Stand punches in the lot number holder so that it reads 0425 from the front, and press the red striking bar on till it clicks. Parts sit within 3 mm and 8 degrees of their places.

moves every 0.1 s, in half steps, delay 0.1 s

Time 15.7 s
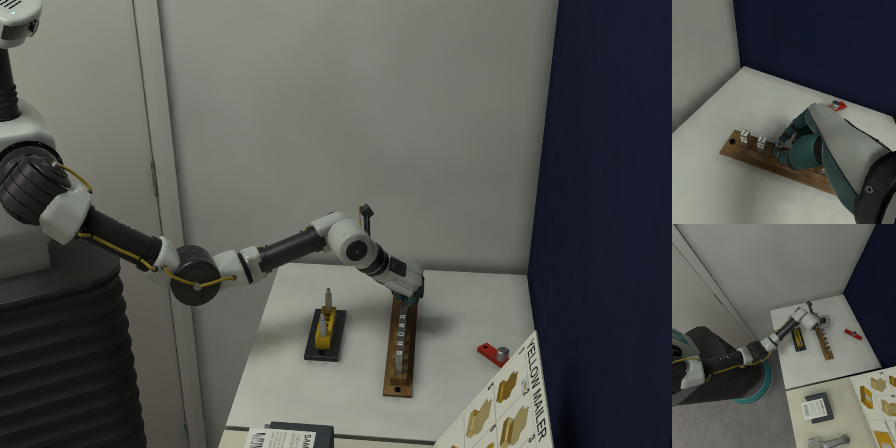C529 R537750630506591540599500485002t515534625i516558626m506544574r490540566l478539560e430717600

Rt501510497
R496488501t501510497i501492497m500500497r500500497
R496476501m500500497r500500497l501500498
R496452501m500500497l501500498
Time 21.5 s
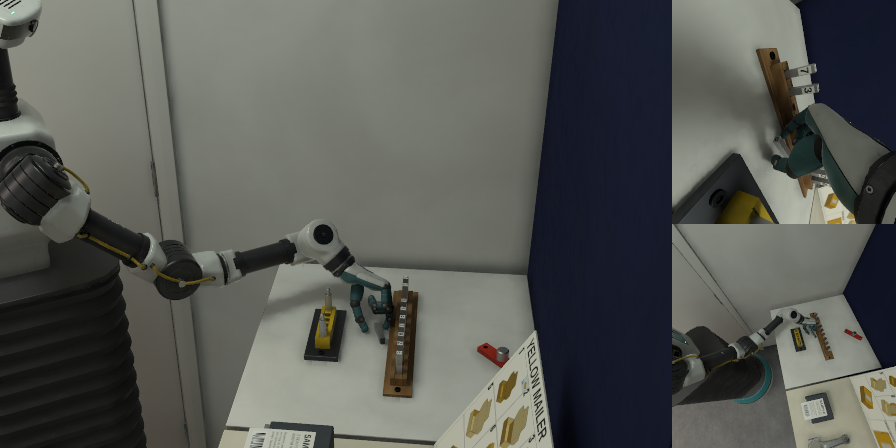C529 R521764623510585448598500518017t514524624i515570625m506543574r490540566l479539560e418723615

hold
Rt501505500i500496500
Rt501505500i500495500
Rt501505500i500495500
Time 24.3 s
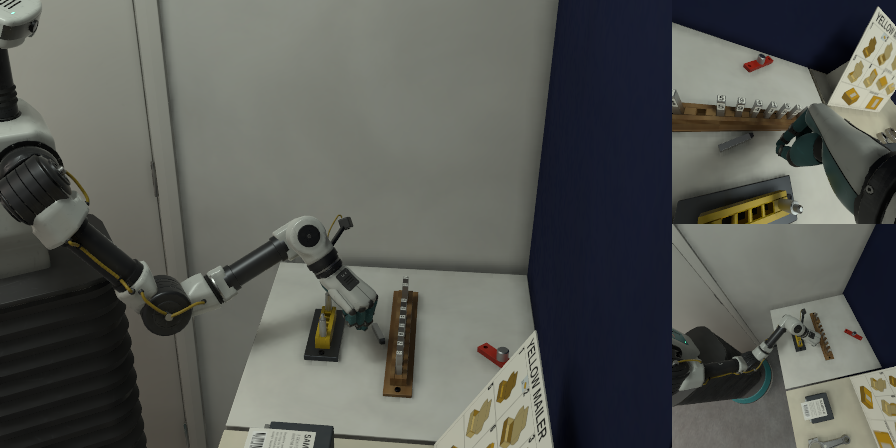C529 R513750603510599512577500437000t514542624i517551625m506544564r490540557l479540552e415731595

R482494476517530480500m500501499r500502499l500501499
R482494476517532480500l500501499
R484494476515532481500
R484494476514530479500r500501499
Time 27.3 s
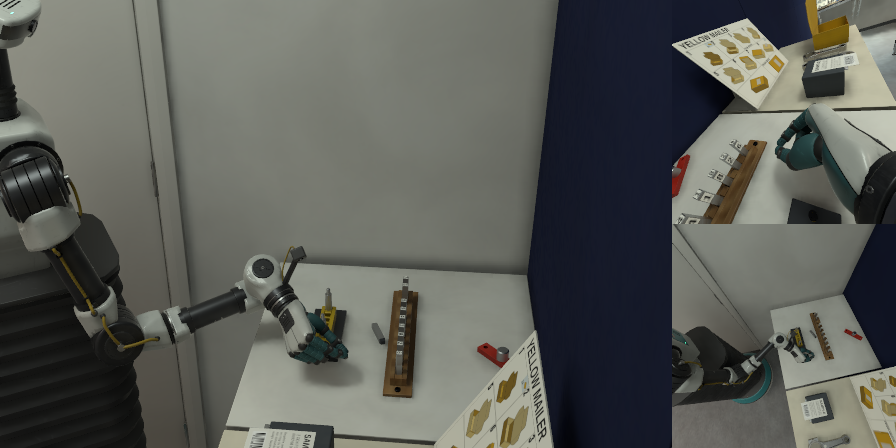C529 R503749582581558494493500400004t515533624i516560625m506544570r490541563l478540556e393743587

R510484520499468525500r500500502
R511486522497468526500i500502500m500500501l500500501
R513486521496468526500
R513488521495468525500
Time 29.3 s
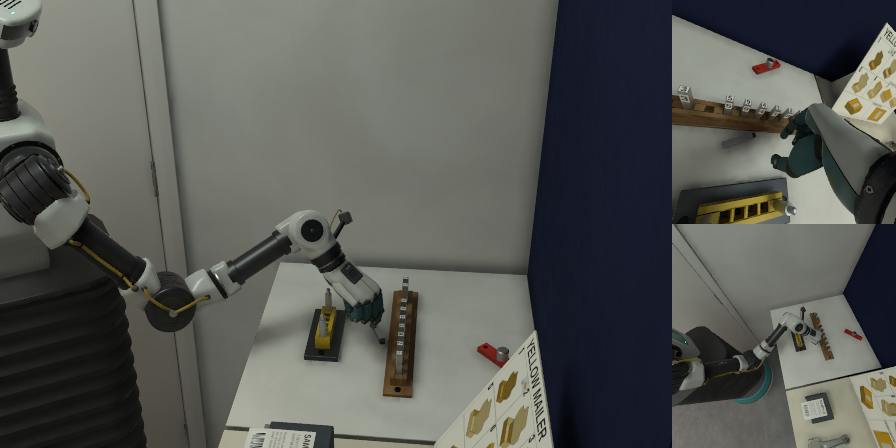C529 R514748606502600505587500451016t515525625i515569626m507543574r490540566l479539560e419728599

R509504529476468511500
R509506531476468510500
R507506531475468508500
R507508531476468505500
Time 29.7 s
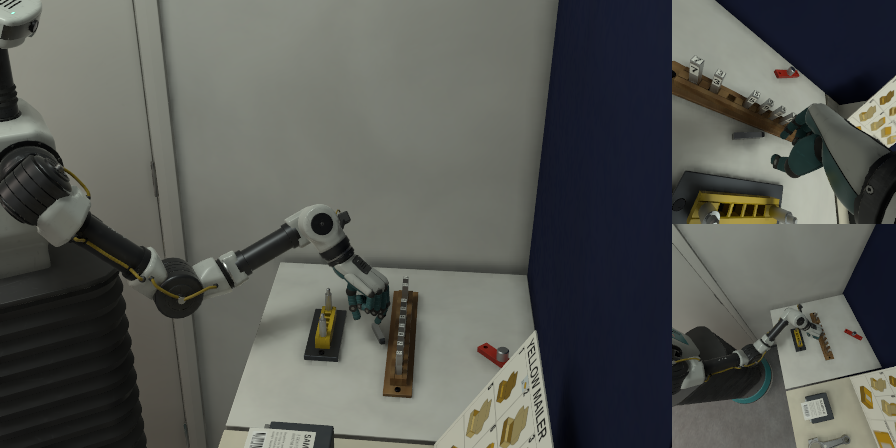C529 R516749610496599490595501469016t515525625i515569626m507543574r490540566l479539560e421725604

R507508529476468503500
R507510529475468501500
R505510530473468500500
R505514530475468499500
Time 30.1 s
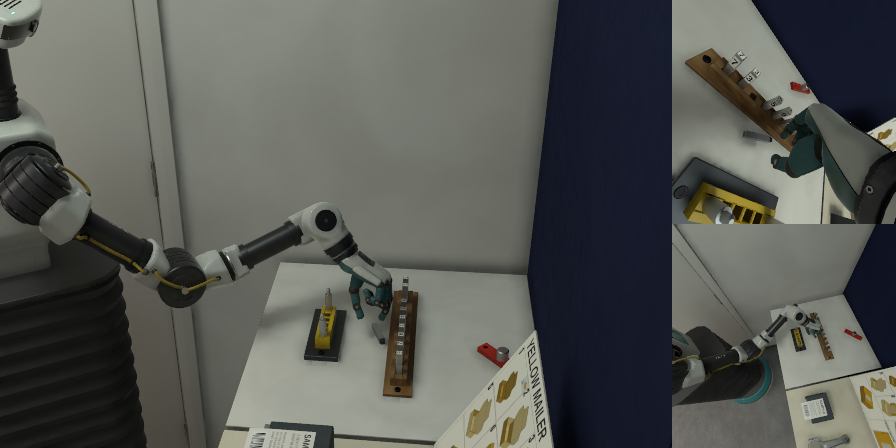C529 R519752616498595470600500493016t515525625i515569626m507543574r490540566l479539560e421723610

R505514530475466499500
R504516528476468497500
R504518526478470496500
R500518521482478497500
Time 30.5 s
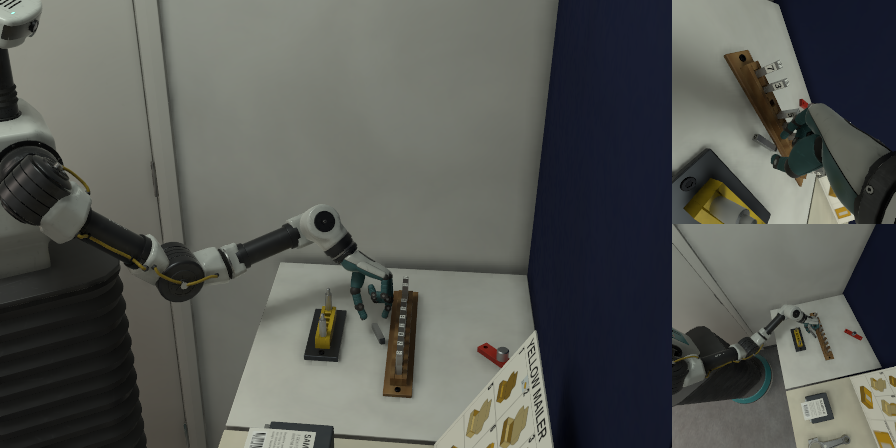C529 R520755621507588454599500516016t515525625i515569626m507543574r490540566l479539560e419723614

R500514513489486497500
R497512505495492497500
R499510502
R498504501
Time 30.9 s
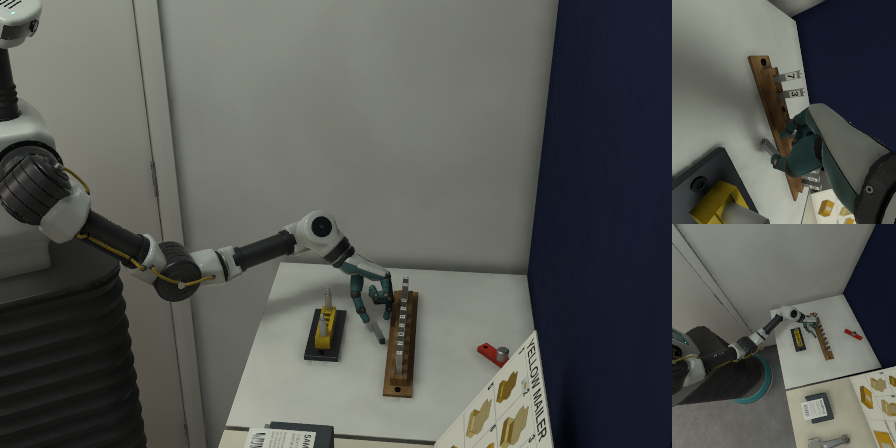C529 R521759623513585449597500525016t515525625i515569626m507543574r490540566l479539560e417724614

hold
hold
hold
R496506499498500501500t500506500i500493500
R495516497
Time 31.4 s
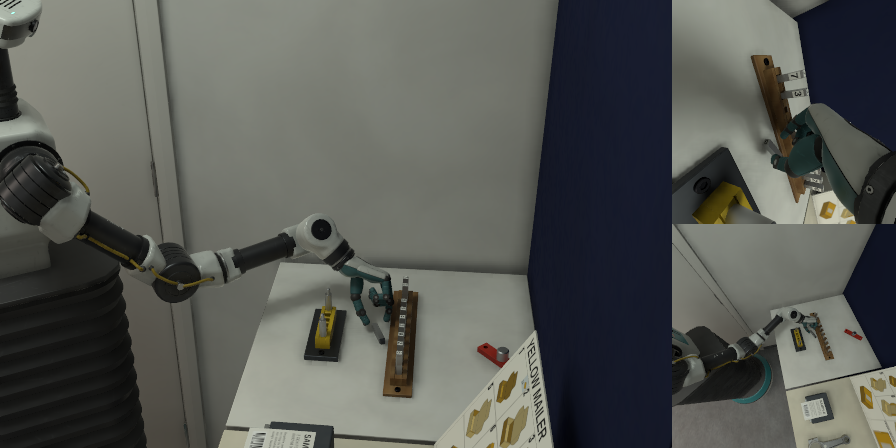C529 R521759623513585449597500525016t515525625i515569626m507543574r490540566l479539560e417724614

R495520497t500506500i501493500
R498514499t500505500i501493500
R498506501t500505500i501493500
Rt500505500i501493500
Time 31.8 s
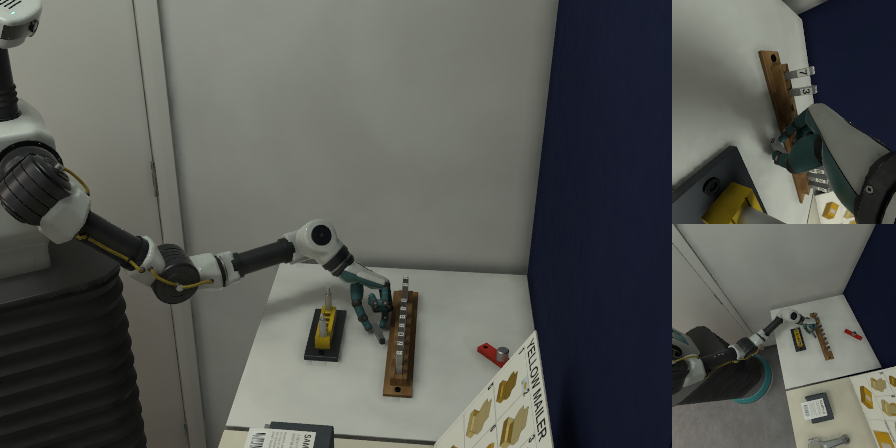C529 R521763623513585448597501525004t515532625i516559626m507543574r490540566l479539560e417725614

Ri500496500
Rt500505498i501493497
Rt500509497i501489496m500500497r500500497l501500498
Rt501510497
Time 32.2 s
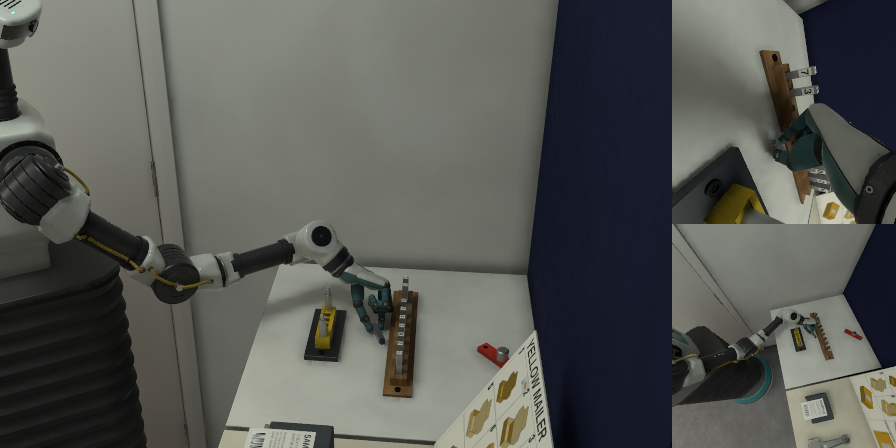C529 R521764623513585448597500525001t515533625i516556626m507543574r490540566l479539560e417725614

Rt501511497i502490497m500500497r500500497l501501497
Rm500500497r500500497l501500497
Rm500500497
Ri501489496m500500497r500500497l500500498
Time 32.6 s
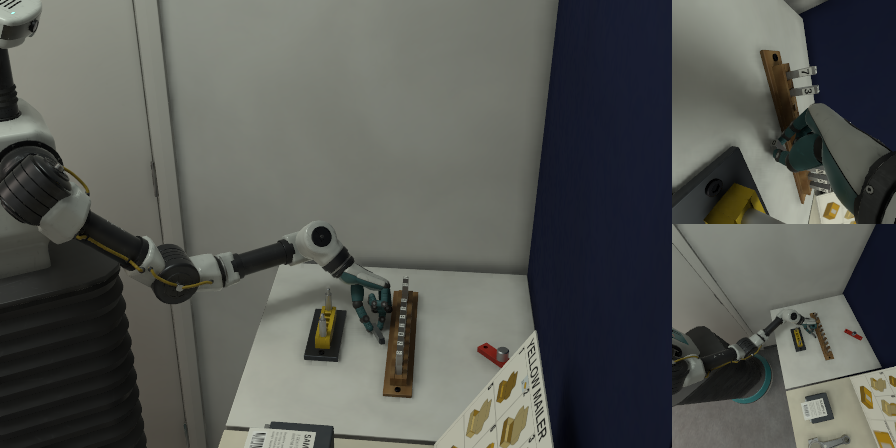C529 R521764623513585448597501525001t515534625i516556626m507543570r490540562l479539556e417725614

hold
Rm500500497r500500497l500500498
hold
Rt502515495i503486495m500500497r499501498l500501498
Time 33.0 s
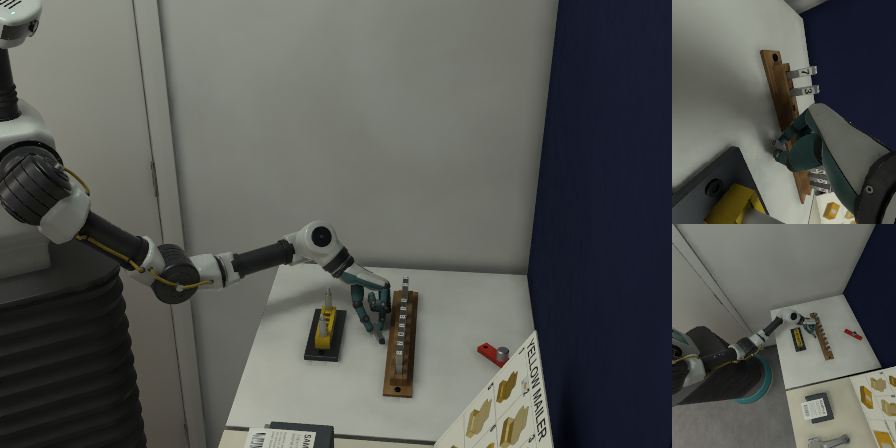C529 R521764623513585448597501525001t515534625i516556626m507543566r491540558l479539553e417725614

Rt502516495i503484494m500501498
R498494501m500501498r500501499
R498492501r500501499l500501499
R498484501m500501499
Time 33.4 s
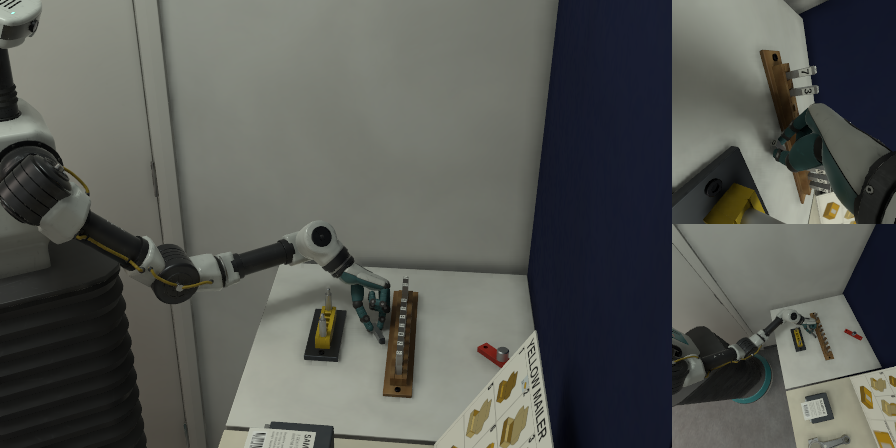C529 R521763623513585448597501525001t515534625i517556626m507544563r490541557l479540552e417725614

R496476501r500501499l500501499
R496474499501502498500
R495476497504506499500
R495480489511512501500
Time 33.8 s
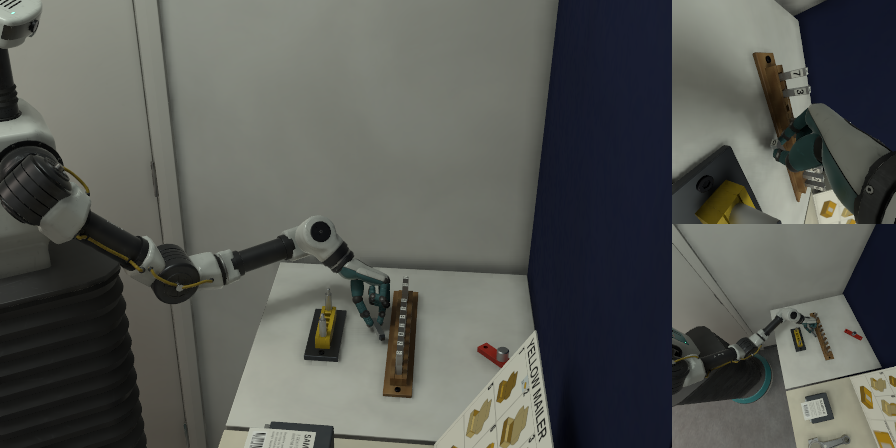C529 R521760622513585449597500524001t515534625i517556626m507545563r490542556l478541551e417725614

R495476483518522503500
R492476475522528504500
R492474473523532501500
R489476472525532501500
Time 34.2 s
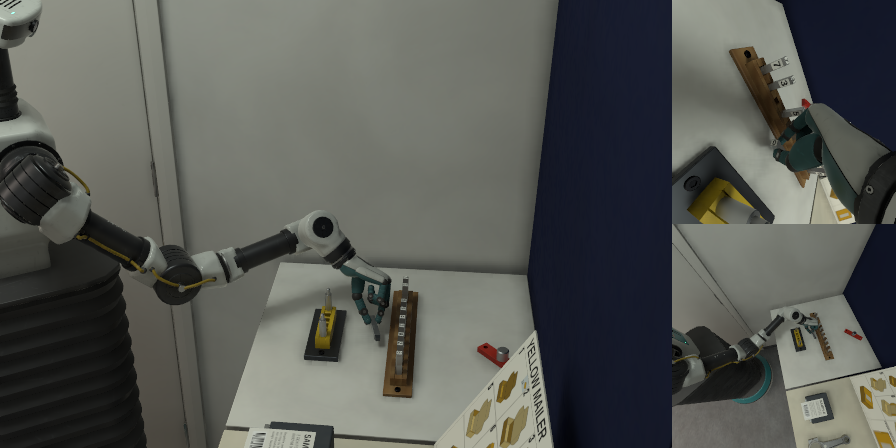C529 R519756618503592460600499507001t515534625i517556626m507545563r490542556l478541551e419724611

R489478472527532498500
R489480472527532498500
R489482472524532497500
R487482472524532497500
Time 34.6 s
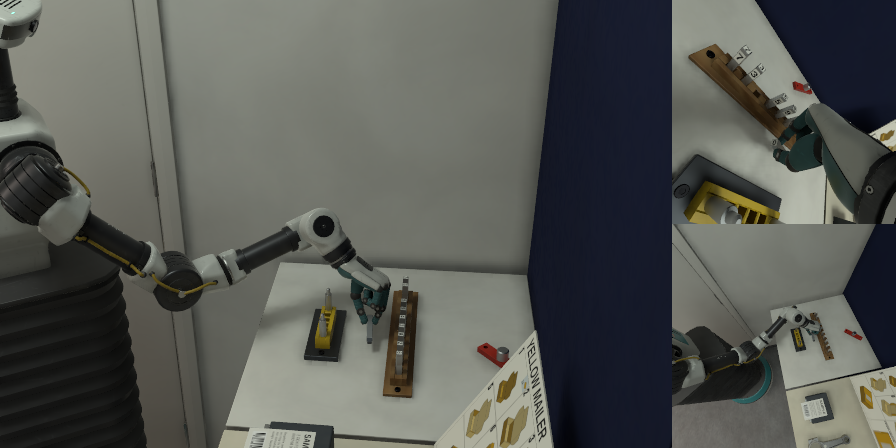C529 R518753614498597475599499487001t515534625i517556626m507545563r490542556l478541551e420725608

R486484473525532494500
R487484472525532492500
R487486472524534490500
R487486472522534491500
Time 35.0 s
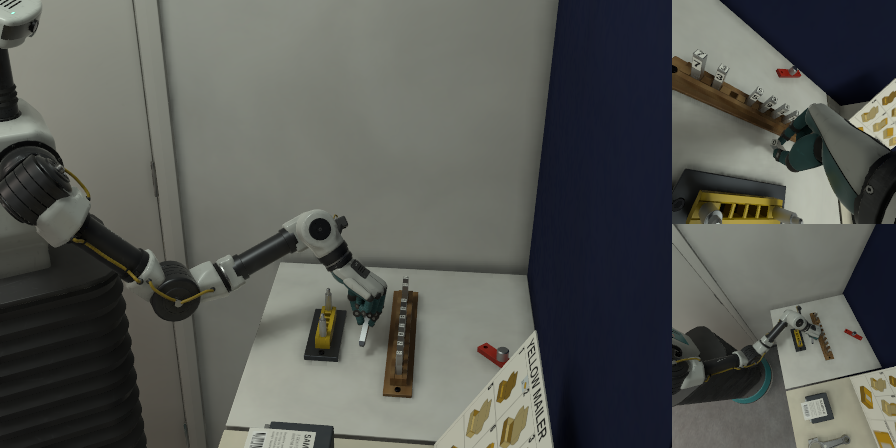C529 R516751609499600493594499465001t515534625i517556626m507545563r490542556l478541551e419727602

R486486473522532489500
R483488472521532487500
R484490474523532485500
R484490474521532485500t503516495r499501499
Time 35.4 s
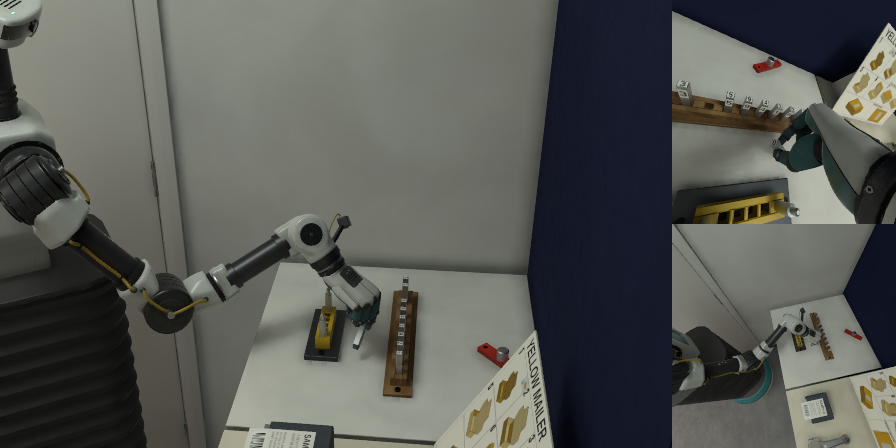C529 R513749603509599511581499442001t515534625i517556626m507545563r490542556l478541551e416731595

R484490474520532483500
R482490474518532482500
R482492474518532482500
R484492476517532480500
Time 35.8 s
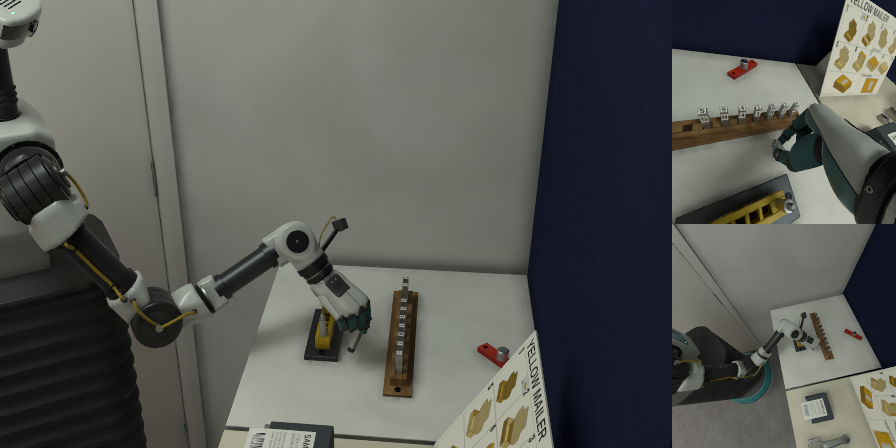C529 R511748599522596519569499427001t516535625i517556626m507545563r490543556l478542551e412734590

R484494476514532479500
R483496478514532479500
R481496479514532477500
R481496479512532478500
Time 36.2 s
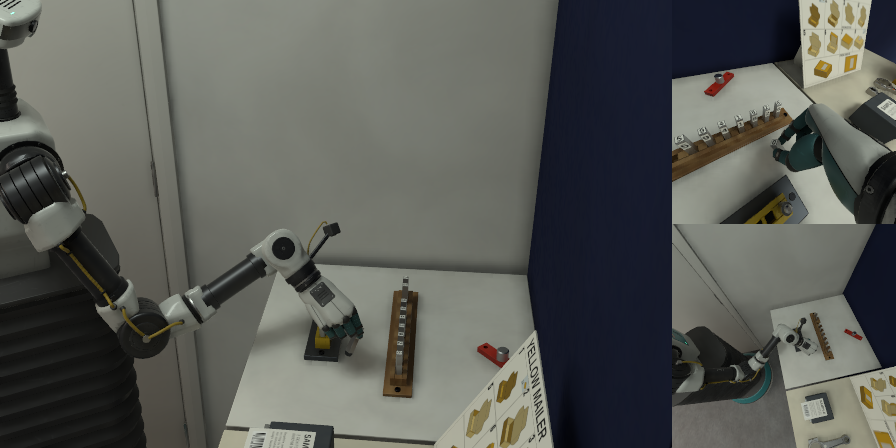C529 R509747593542588522548499412001t516535625i517556626m507545563r490543556l478542551e405738585

R483498478509532476500
R483498480509532476500
R483500480507532475500
R483500480507532475500
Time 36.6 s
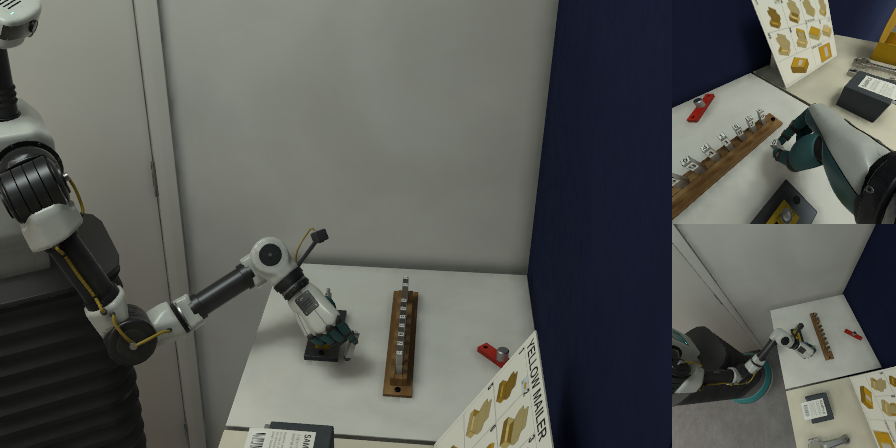C529 R507747589558579518530499405001t516535625i517556626m507545563r490543556l478542551e400740585

R483502480505532475500
R484504482504534474500
R485504484503532474500
R485506484501532475500
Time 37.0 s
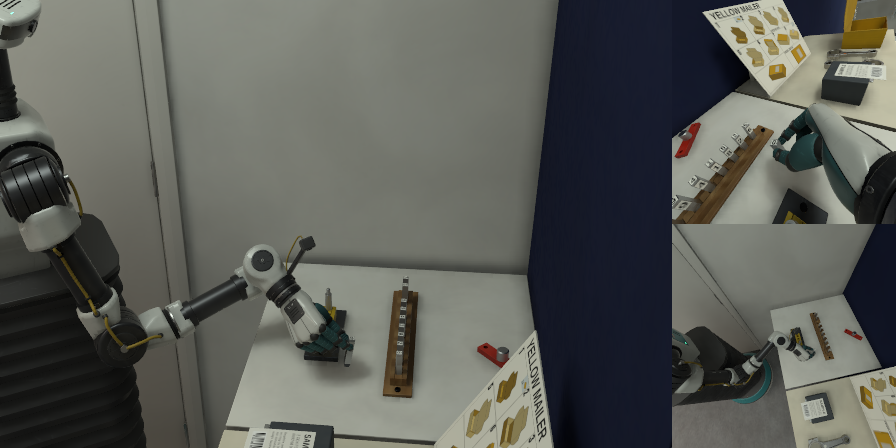C529 R504748584575566503505500400001t516535625i517556626m507545563r490543556l478542551e394742586

R485506484499530475500
R488508487497526478500
R491508490497518484500
R496506493500512492500
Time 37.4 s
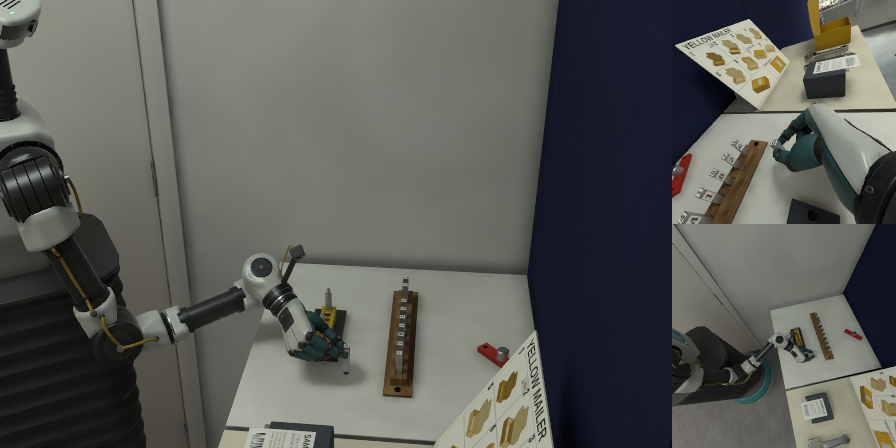C529 R502750580584554488487499401001t516535625i517556626m507545563r490543556l478542551e392743588

hold
R498496501
hold
hold
R498498501499500498500
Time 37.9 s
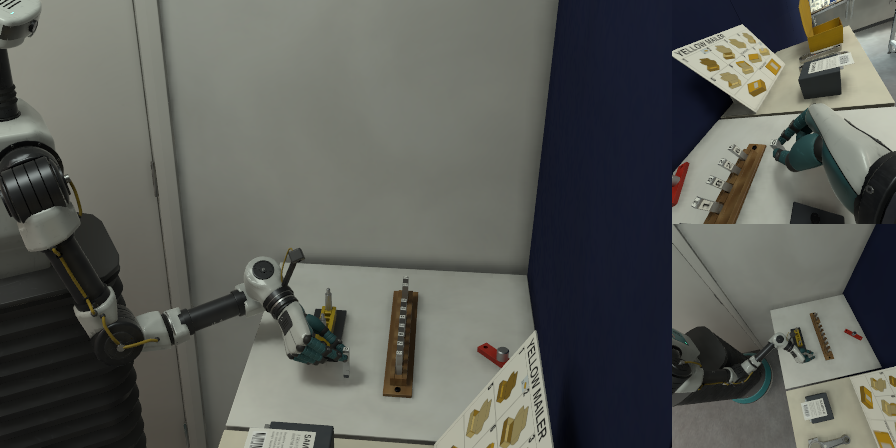C529 R502750580584553487484500401001t516535625i517556626m507545563r490543556l478542551e393743588

R498502501t503514496i502486495
R498506501t503513496
R498506501i501487495
R499506502t502512496
